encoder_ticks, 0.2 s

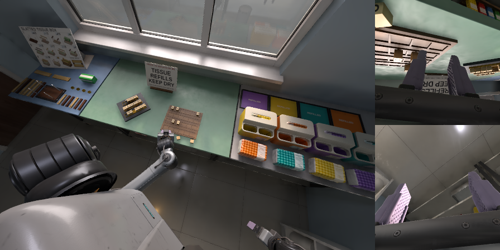R joints 8 71 -40 118 -71 -31 121, 280 -370 888, 0 0 -100, 0 100 0, 94. L joints -26 -9 -8 116 67 -39 -23, 309 351 871, 34 56 -76, -72 68 17, 36. Torso joints 543. Base. Head 45 66. Camera 202 42 1653, 29 29 -91, 71 -71 0
2143,2853,1588,3389,1244,1691,3422,94,1751,1944,1958,3364,2809,1605,1787,36,543,0,0,2048,2560,2799

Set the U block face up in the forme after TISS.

2144,2855,1589,3392,1243,1693,3424,94,1780,1946,1835,3293,2899,1729,1923,36,541,0,0,2048,2559,2799
